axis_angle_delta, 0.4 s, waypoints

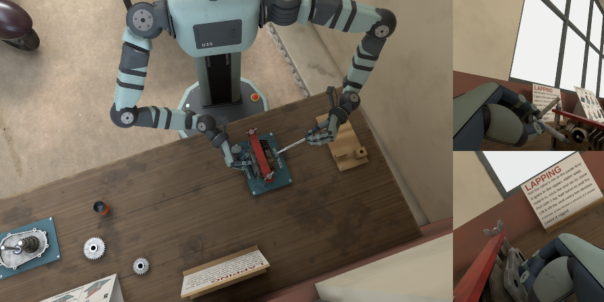R 480 58 83, 31 93 -18, 95 -31 -1, 0, tips 17 37 67, 14 41 105, 5 37 62, -8 34 55. L 440 251 138, 20 -95 -25, -87 -6 -48, 2, tips 13 -30 104, 20 -45 106, 5 -44 105, -9 -36 47. Base. Camera 834 -45 1335, -31 2 -95, 13 99 -2

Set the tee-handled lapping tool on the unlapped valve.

right position: -0.8 1.6 0.5; rotation: 0.31 -0.08 0.95 1.7; thumb: 0.0 0.0 0.0; index: 0.5 -2.1 -1.2; middle: 0.0 0.0 0.0; ring: 0.0 0.0 0.0
left position: 0.0 -0.4 0.0; rotation: -0.95 -0.17 -0.26 6.0; gripper: 0.0; thumb: 0.2 -0.9 -0.3; index: -0.1 0.6 -0.2; middle: 0.0 0.3 -0.1; ring: 0.0 0.1 0.0
base: 0.0 0.0 0.0
